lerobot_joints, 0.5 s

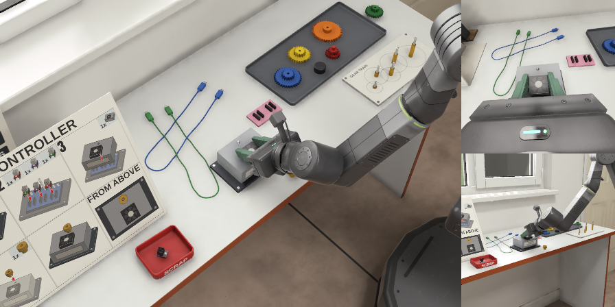R joints -46 46 98 -93 43 -46, 583 333 810, 81 -14 -57, -17 -99 0, 39. Torso joints 305. Camera 64 1062 1980, 37 -47 -80, -79 -61 0
{"j1.pos": -46.2, "j2.pos": 45.7, "j3.pos": 98.0, "j4.pos": -92.6, "j5.pos": 42.7, "j6.pos": -46.1, "grip.pos": 35, "t1.pos": 304.7}

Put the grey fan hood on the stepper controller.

{"j1.pos": -45.9, "j2.pos": 46.0, "j3.pos": 98.4, "j4.pos": -93.8, "j5.pos": 41.9, "j6.pos": -44.1, "grip.pos": 1, "t1.pos": 304.7}
